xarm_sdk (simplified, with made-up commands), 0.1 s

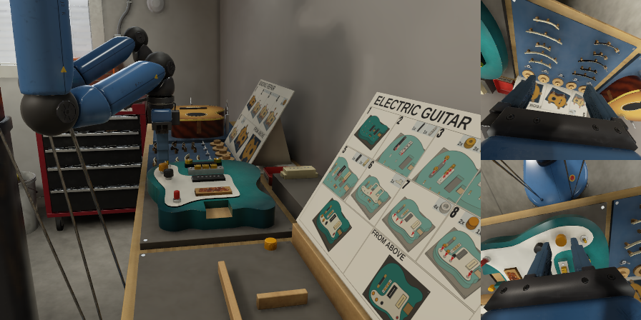R 294 -24 980, 0 0 -100, 14 99 0, 39. L 352 287 1065, 37 0 -93, 0 100 0, 94. Base. Camera 151 -1037 1260, 32 90 -28, 94 -33 1
right.set_servo_cartesian([293.7, -24.4, 980.2, -179.9, -0.1, 172.0])
right.set_gripper_position(352)
left.set_servo_cartesian([352.2, 286.6, 1064.7, -179.9, 21.9, 179.9])
left.set_gripper_position(850)
base.move(0.0, 0.0, 0.0)

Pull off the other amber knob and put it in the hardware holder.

right.set_servo_cartesian([293.6, -23.0, 979.9, -180.1, -0.2, 171.9])
left.set_servo_cartesian([352.2, 286.3, 1064.8, -179.9, 21.9, 179.9])
base.move(0.1, 0.2, 0.0)
